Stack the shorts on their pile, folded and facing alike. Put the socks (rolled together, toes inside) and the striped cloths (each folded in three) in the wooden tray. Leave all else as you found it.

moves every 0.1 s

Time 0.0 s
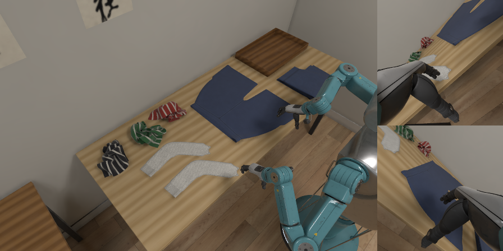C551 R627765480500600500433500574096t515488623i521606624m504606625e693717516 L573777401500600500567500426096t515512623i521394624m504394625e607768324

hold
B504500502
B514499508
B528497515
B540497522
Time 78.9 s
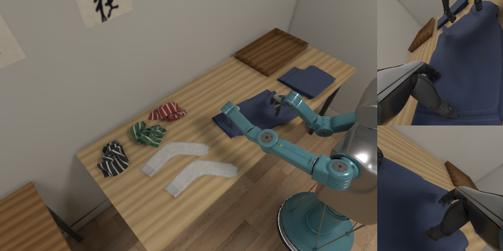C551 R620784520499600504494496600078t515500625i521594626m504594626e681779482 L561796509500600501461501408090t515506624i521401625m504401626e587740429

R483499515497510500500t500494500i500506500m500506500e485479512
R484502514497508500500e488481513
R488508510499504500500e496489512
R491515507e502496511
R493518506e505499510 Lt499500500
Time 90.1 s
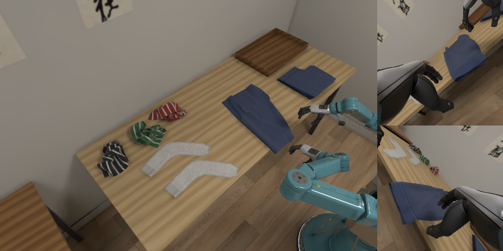C551 R656770486476596511411473538062t515509624i521585626m504585625e749771480 L632773427483596520564526428062t515491625i521415626m504415625e594718363

hold
hold
hold
hold
hold
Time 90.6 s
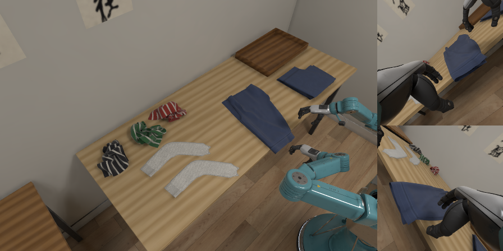C551 R656771487476596511411474538062t515509624i521585626m504585625e749771481 L632773428483597520564526428062t515491625i521415626m504415625e594718363

hold
Re505492506
Re511481514
Re514473518
Re513471518
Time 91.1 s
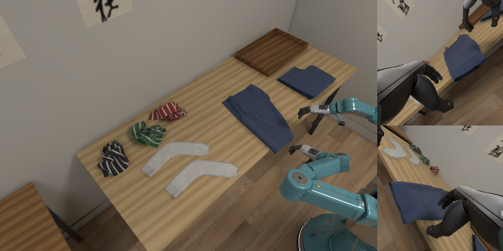C551 R656771487476596511411474538062t515509624i521585626m504585625e753765485 L632773428483597520564526428062t515491625i521415626m504415625e594718363

Re512471516
Re510471514
R500500500500500501500e509473511 L500500501
R502504496500502505500e512488504 L497506505504500502500
R503508492500503510500 L494513510507501503500
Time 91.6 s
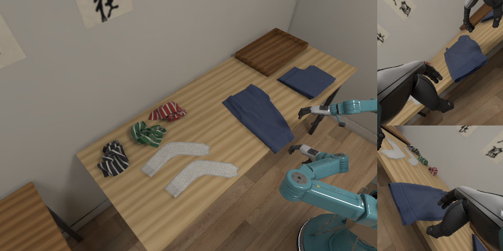C551 R656772486472595512414469540062t515509624i521585626m504585625e758752491 L631775429481595523564530429062t515491625i521415626m504415625e594719364

R504512489501504512500 L492517513509501504500
R504512489501505513500 L491517513510501504500
R503511488501505513500 L492517513510501504500
R503511488502505513500 L492517513510501504500
R503511489502504513500 L492518513510501505500e501516503
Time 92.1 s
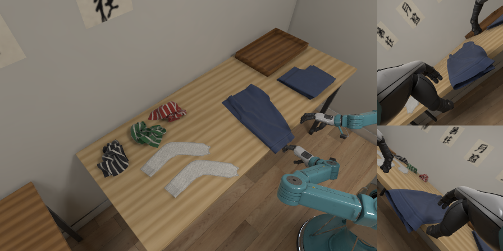C551 R657777480451586517427450546062t515509624i521585626m504585625e766763485 L626783437475588539560546434062t515491625i521415626m504415625e594728364

R503512489502504513500 L492517512510502505500e502515503
R501514491504504513500 L495515509511502506500e503517503
R499516493507502512500 L498512505513503508500
R498516494509501512500 L500510503514504509500e504524499
R498517495509502512500 L501510503514504509500e504529495
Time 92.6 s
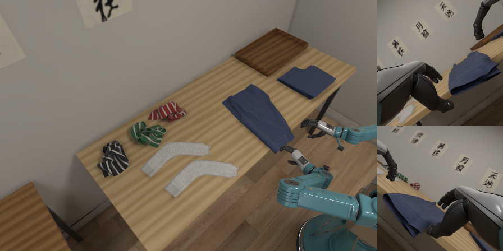C551 R657784476434570527443430543062t515509624i521585626m504585625e772775474 L624790442466574559548567444062t515491625i521415626m504415625e596738365

R497517495509502512500 L500510503514503509500e504531492
R497517495510502513500 L500510502514503509500e506531491
R498517495510502513500 L501511503514504509500e507529491
R498517495510502512500e500519471 L501511503514504509500e508528492
R497517495510501512500e496515477 L500511503514504509500e509527492
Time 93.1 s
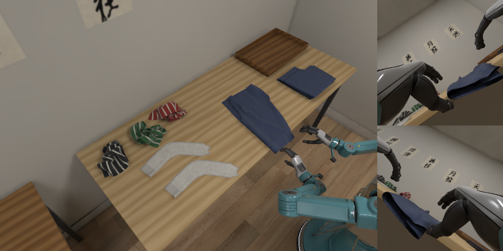C551 R655792474422548540462413531062t515509624i521585626m504585625e775788459 L624794444460550577532586460062t515491625i521415626m504415625e599754361

R497518495510501512500e492510486 L500510503514503509500e510526493
R497518495510502512500e488507493 L500510503514503508500e512525494
R497516495509502512500 L500511503514504509500e513524496
R496516494509501513500 L500511504514504509500e514524497
R496516495509501512500 L500511504513504508500e516523499
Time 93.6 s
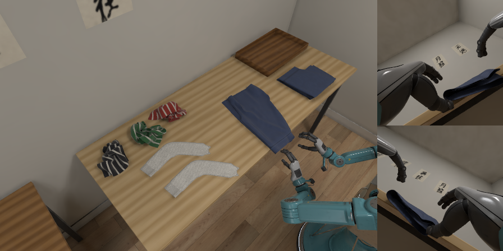C551 R653801471415522548484403517062t515509624i521585626m504585625e768792454 L624799446460523589515597482062t515491625i521415626m504415625e606767359

R494510500506500508500 L497507506508502505500e511514502
R491503506 L494503509
R490500509 L492501511501500501500
R490500509 L491500512
R490500509 L492500512
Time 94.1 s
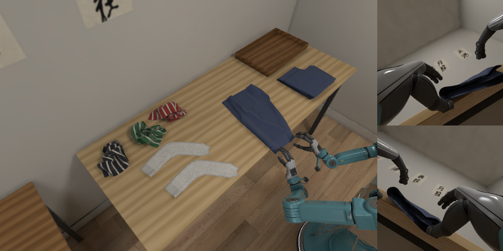C551 R648802475414516548488402513062t515509624i521585626m504585625e760793454 L620800451460516590511599488062t515491625i521415626m504415625e609771361

R490500509 L492500511
R490501509 L492501511
R490500510 L491501511
R490500509 L491501511
R490500509 L492500511
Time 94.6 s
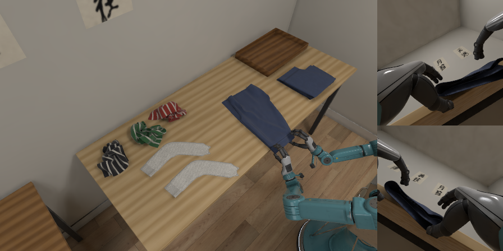C551 R643802479414517548488402513062t515509624i521585626m504585625e755792456 L616801457460516590511599487062t515491625i521415626m504415625e610771363

R493500506 L495500507
hold
R500500500
hold
hold
R504500496
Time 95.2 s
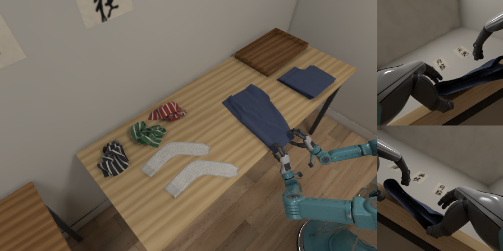C551 R642802480414517548488402513062t515509624i521585626m504585625e753792456 L615801458460516590511599487062t515491625i521415626m504415625e610770364

R507500492
R509500490
R509501490
R509500490
R508500491t500497500i500502500m500503500
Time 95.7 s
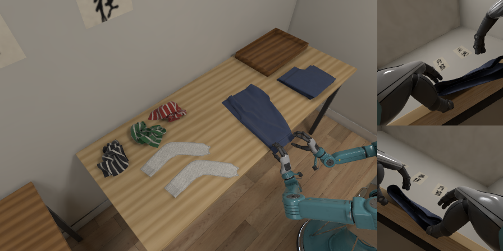C551 R647802475414517548488402513062t515508624i521585626m504585625e757793455 L615801458460516590511599487062t515491625i521415626m504415625e610770364

R505501494
R502502498i500502500
R500502500t500497500i500503500m500503500
R500502500i500503500
R500502500t500495500i500505500m500504500
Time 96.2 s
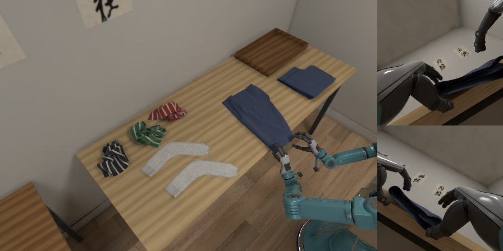C551 R648803474414517548488402513070t515504624i521589626m504590625e758793454 L615801458460516590511599487062t515491625i521415626m504415625e610770364

R500502499t500497500i500503500
R500502499t500495500i500505500m500505500
R501502500t500497500i500503500m500503500
R501502500t500495500i500505500m500505500
R500502500
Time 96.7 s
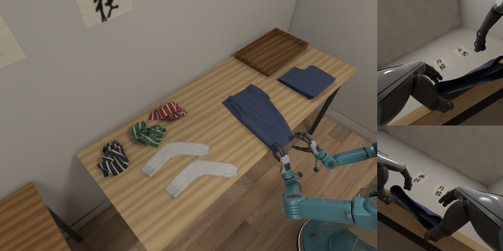C551 R648804474414517548488402513084t515498624i521596626m504596625e758793454 L615801458460516590511599487062t515491625i521415626m504415625e610770364

hold
hold
R500500500
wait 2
R496500505
R492500510
R489500513
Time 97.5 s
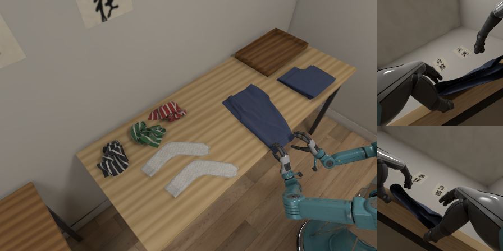C551 R646805476414517548488402513086t515496624i521598626m504597625e756793455 L615801458460516590511599487062t515491625i521415626m504415625e610770364

R489500512
R489499512
R490500513
R489500513
R490500511t500502500i500498500m500498500 Lt500498500i500501500m500502500
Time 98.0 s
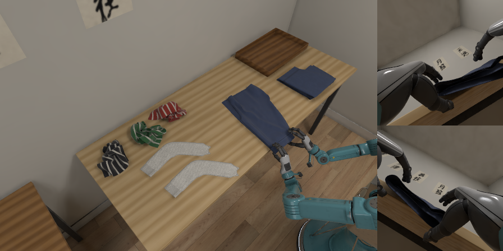C551 R640805483414517548488402513086t515496624i521598626m504597625e750792457 L615801458460516590511599487062t515491625i521415626m504415625e610770364

R494498507t500504501 Lt500496500i500502500
R498497502t500502500i500499500 Lt500498500i500501500m500502500
R500496500t500503500i500499500 L500499500t500496500i500502500
R501497499t500510501i499494501m500497500 Lt500489499i500507499m500504499
R501497499t500502500i500497500 L500499500t500497500i500504500m500504500
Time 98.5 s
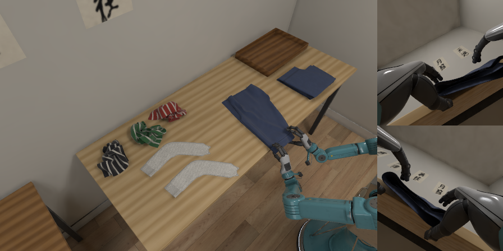C551 R639803484414517548488402513078t515502625i521594626m504595625e749791458 L615800458460516590511599487053t515486624i521419626m504417625e610770364

R501497500t500505500i500497500 Lt500495500i500503500
R501497499t500496499i500502499m500498500 L500499500t501489498i500507499m500506499
R502498498t500501499i500498499m500495500 Lt500499500i500503500m500504500
R502499498t500502500i500497500 Lt500498500i500503500m500502500
R502499499t500504500i500495500m500495500 Lt499505501m500501501
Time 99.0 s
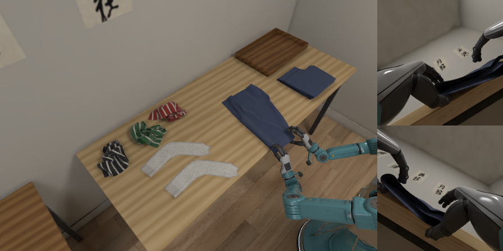C551 R639802483414517548488402513071t515504624i521590625m504589625e750791458 L615800458460516590511599487040t515479624i521425625m504424625e610770364

R501498498t500504500i500494500m500496500
R502498498t500505500i500497500m500499500 Lt500501500i500501500m500502500
R502498498t500501500m500498500 Lt500497500i500502500m500501500
R502498498t500504500i500495500m500495500 Lt501492499i500505499m500502499
Ri500495500 L500499501t500499500i500501500m500501500
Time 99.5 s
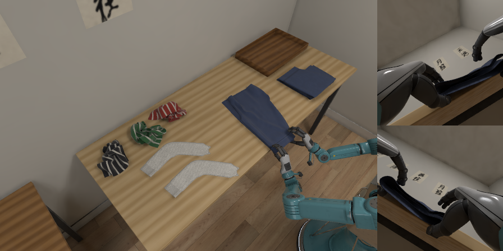C551 R640801483414517548488402513061t515509625i521585625m504585625e752791457 L615800458460516590511599487036t515478624i521428625m504425625e610770364

R501499499t500504500i500495500m500495500 Lt500494499i500504500m500503500
R501499499t500504500i500495500m500495500 Lt499501500i500500501m500501500
R501499498t500504500i500495500m500495500 Lt500499500i500501500
R501499498t500504500i500495500m500495500 Lt501491498i500506498m500503499
R502499498t500504500i500495500m500495500 Lt500499501i500503500m500504501
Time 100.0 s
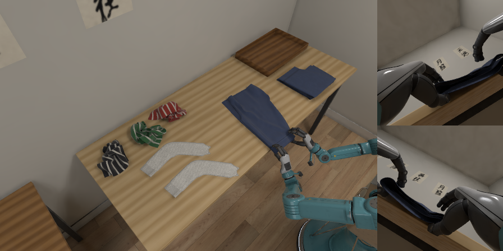C551 R641801482414517548488402513049t515514625i521577625m504577625e752791457 L615800458460516590511599487032t515475624i521430625m504427625e610770364

R502498499t500504500i500495500m500495500 Lm500504501
R501499499t500504500i500495500m500495500 L499500500t499500500i500500501m500501500
R501499499t500505500i500496500m500496500 Lt501486496i500509498m500504498
R501499498t500505500i500495500m500495500 Lt502476492i500515495m500507497
Rt500505500 Lt502476491i500516494m500508497
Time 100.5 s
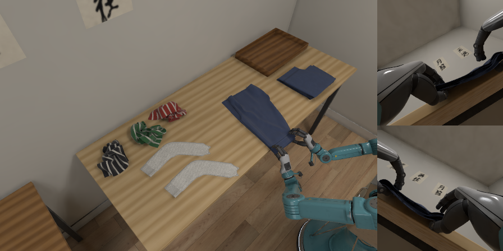C551 R642800481414517548488402513034t515521625i521569625m504570625e754791457 L615800458460516590511599487009t516462621i521441623m504434624e610770364

R500501499t500505500i500495500m500495500 Lm500507498
Rt500505500 Lt501486494i499511496
R500501499t500505500i500495500m500495500 Lt501485494i499512496m500504499
Rt500506500 Li499513496m500505499
R500501500t500506500i500495500m500495500 Lt501484494i499514495
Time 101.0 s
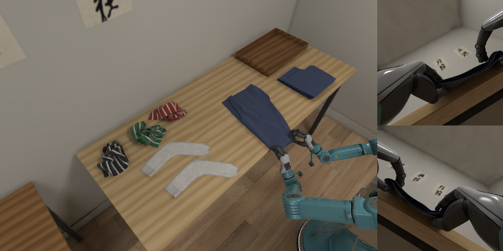C551 R642800481414517548488402513020t516528625i521563626m504563625e753792457 L615800458460516590511599487003t517458620i521441624m504439623e610770364

R500501500t500506500 Li499515494m500506498
R500501499t499506500i500495500m500495500 Lt502483493i499516494m500506498
R500501499i500498500m500499500 L500500500
R500502500t501512496i500491497m500495498 Lt502482492
R500502500t502523491i499485494m500491496 Li500517494m501506498
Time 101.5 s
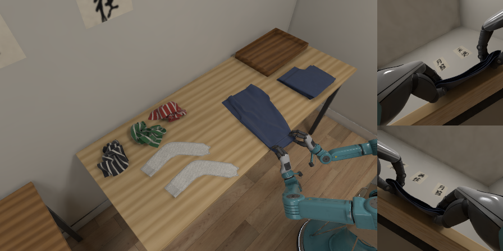C551 R642801480414517548488402513006t515536624i521557625m504558625e753792457 L615800458460516590511599487003t516458621i520441624m504440624e610770364

Rt503527487i499481492m501489495
Rt503524489 Lt502481492
Li500518493m500507497
Rt502524489i496484493 Lt502480491
Rm500490496
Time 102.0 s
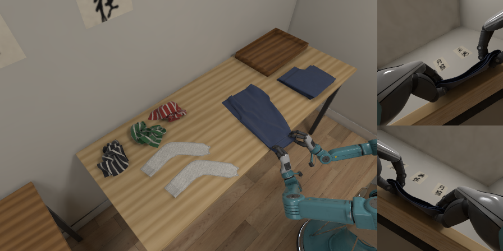C551 R642801480414517548488402513001t516539623i523555625m505556625e753792457 L615800458460516590511599487002t517458622i522441625m504441624e610770364

Rt502525489
Ri497483492
Ri497482492
hold
hold
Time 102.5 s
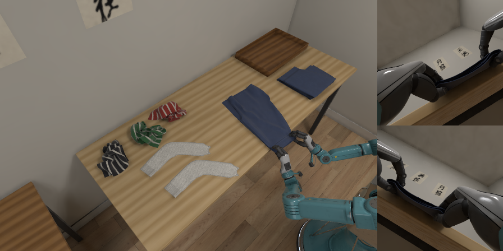C551 R642801480414517548488402513001t514539623i517555625m504555625e753792457 L615800458460516590511599487002t517458622i522441625m504441624e610770364

hold
Rm500491496
L500500501
hold
hold
Rt505526488
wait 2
R499484500499502499500 L499486500498502498500e489487497
R498468502497504497500 L498472500496504497500e479476492
R496461505494503495500i503481492m501491496 L495464503494503495500e477471490
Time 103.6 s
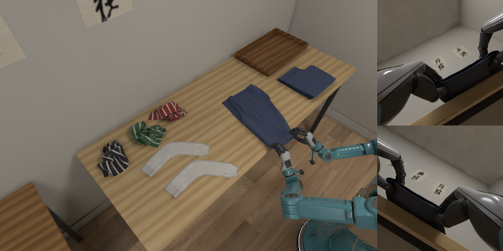C551 R641793481416521551486402517000t514539623i517555625m504554625e755792457 L614793459463521591514598483002t517458622i522441625m504442624e606765363

R493463508491502493500 L492465507492501493500e480471491
R491463510490501492500 L491464510491500492500
R491463510490500492500 L491464511490500492500
R492463510491500493500 L491464510490500492500t501479491
R492464510491500493500 L491464510491500492500m500506498e488469496
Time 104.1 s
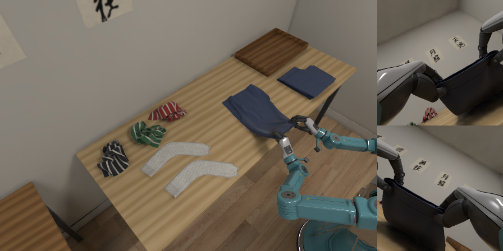C551 R637774486421541546473410533000t514539624i517555625m504554625e754792456 L610774464468541585528590467002t517458622i522441625m504442624e597750358

R491464509492499494500 L491464509492500494500t501479490i498519492e490469498
R491464510494499494500 L492464510494500495500m500507498e492471499
R491465510495499495500 L492464509495500496500t501478490m500507497e494473499
R491464510495500495500 L491463510495500496500e495472500
R492463509495500496500 L491463510495500496500i499520492e497472501
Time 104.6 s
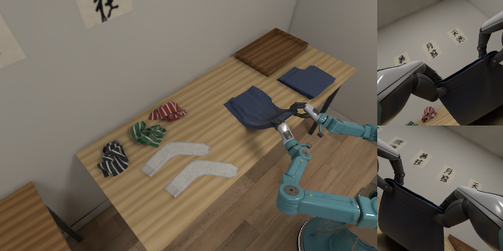C551 R632756491425553540464417542000t514539624i517554625m504554625e745781471 L605756469472553580536583458001t516458623i520441625m504443624e593735358

R492463510494500496500 L491463510495499495500m501507497e498472501
R492464510494499496500 L491463509495499495500e499471501
R491464510495499495500 L491464509495500496500t503477489e500470501
R491463511495500495500 L491464509495500496500e502470502
R492462511495500496500 L491463510495499496500e503469502
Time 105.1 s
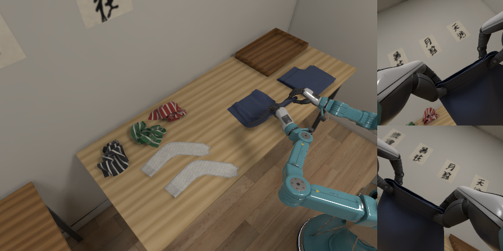C551 R627737496430563534457425549001t514539624i517554625m504554625e734766481 L601737474477562575543576451001t515459623i517442625m505443624e593720359

R492463510495500496500 L491463510495499496500
R492464510495500496500 L492464509495499496500
R493463509496500497500 L493464507496500496500
R494464507497499498500 L494464506497500497500e507473501
R495464506497499498500 L495464506497499498500
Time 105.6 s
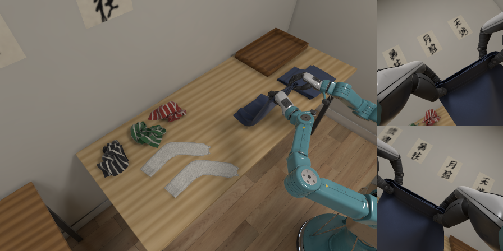C551 R623719501434569528452431554001t514538624i517554625m504554625e724750485 L597718478480569570548569445001t515459623i517442625m505444624e596705360

R495465506497500498500 L495465506497499498500
R496464506498500498500 L495465505498500498500
R495464506498500498500e488467501 L495465505498500498500e510478504
R495464506498500498500e489466499 L495465505498500498500e512477505
R495464506497500498500 L495465505497499498500
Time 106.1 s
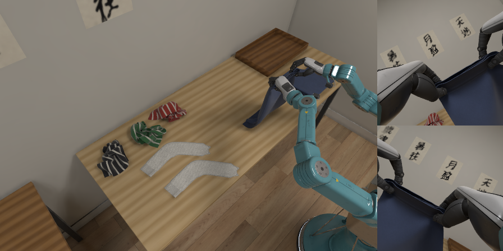C551 R621700504437573525449436557001t514538624i517554625m504553625e717733486 L595700481483573566551564443001t515459623i517442625m505444624e601693363

R495464506497500498500 L495465505497499498500
R495465506498500498500 L495465506498499498500
R496465506498500498500 L495465506498500498500
R496464506498500498500 L495465505498500498500i503519492
R495464506498499499500 L495465505498499498500
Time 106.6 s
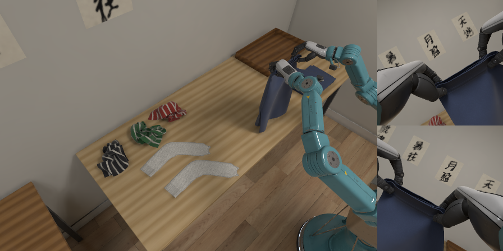C551 R618682507440577521446441560001t514538624i517554625m504553625e710715481 L592682484485577563554559440001t516459623i520442625m505444624e608685369

R495466506498499499500 L495467505498499498500
R497479504 L497479504e514491512
L499492501t502476489m500507497
R500499500500501500500
hold
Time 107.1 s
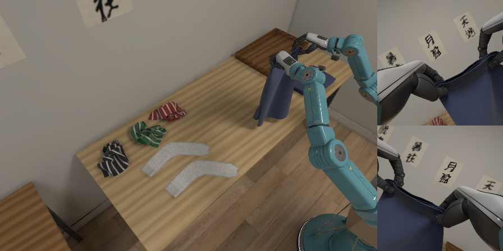C551 R617675508441578519445443561000t514538624i517554625m504553625e708705477 L591675485486578561555557440000t517459623i523443625m505444624e614682374

hold
Li497519492
hold
hold
L500500500t503475488
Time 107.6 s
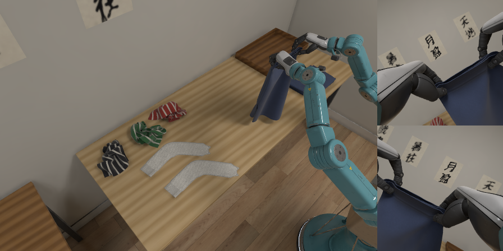C551 R617675508441578520445443561000t514538624i517554625m504553625e708705477 L591675485486578561555558440000t515459623i518443625m504444624e613682374

hold
hold
hold
hold
hold
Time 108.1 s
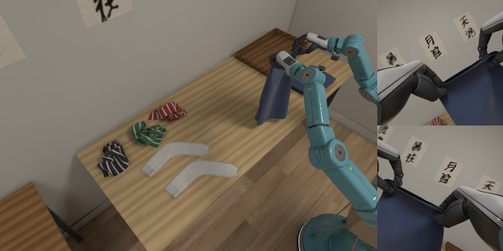C551 R617675508441578520445443561000t514538624i517554625m504553625e708705477 L591675485486578561555558440000t515459623i518443625m504444624e613682374

hold
hold
hold
hold
hold
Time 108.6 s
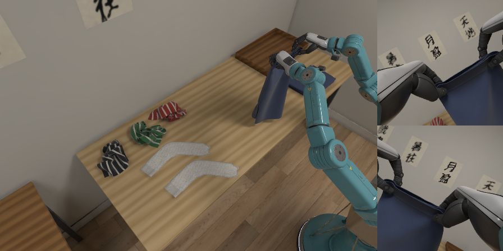C551 R617675508441578520445443561000t514538624i517554625m504553625e708705477 L591675485486578561555558440000t515459623i518443625m504444624e613682374

hold
hold
hold
hold
hold
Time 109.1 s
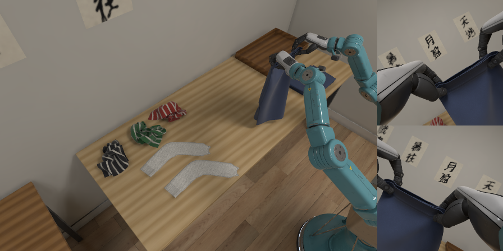C551 R617675508441578520445443561000t514538624i517554625m504553625e708705477 L591675485486578561555558440000t515459623i518443625m504444624e613682374

hold
hold
hold
hold
hold
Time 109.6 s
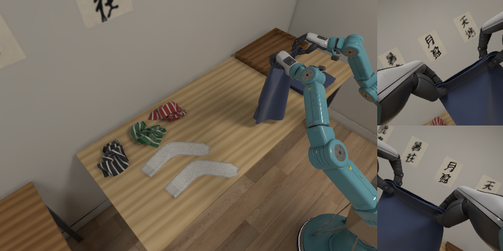C551 R617675508441578520445443561000t514538624i517554625m504553625e708705477 L591675485486578561555558440000t515459623i518443625m504444624e613682374

hold
hold
hold
hold
hold
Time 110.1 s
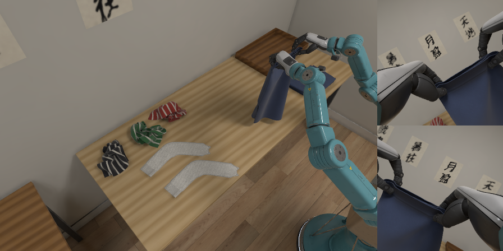C551 R617675508441578520445443561000t514538624i517554625m504553625e708705477 L591675485486578561555558440000t515459623i518443625m504444624e613682374

hold
hold
hold
hold
hold
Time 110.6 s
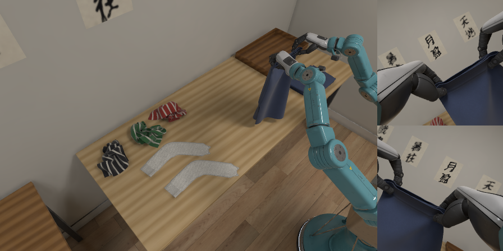C551 R617675508441578520445443561000t514538624i517554625m504553625e708705477 L591675485486578561555558440000t515459623i518443625m504444624e613682374

hold
hold
hold
hold
hold
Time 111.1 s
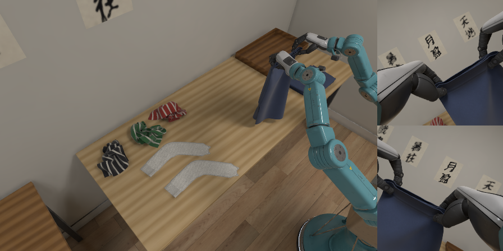C551 R617675508441578520445443561000t514538624i517554625m504553625e708705477 L591675485486578561555558440000t515459623i518443625m504444624e613682374

hold
hold
hold
hold
hold
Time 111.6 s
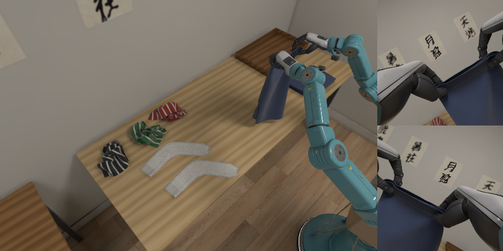C551 R617675508441578520445443561000t514538624i517554625m504553625e708705477 L591675485486578561555558440000t515459623i518443625m504444624e613682374

hold
hold
hold
hold
hold
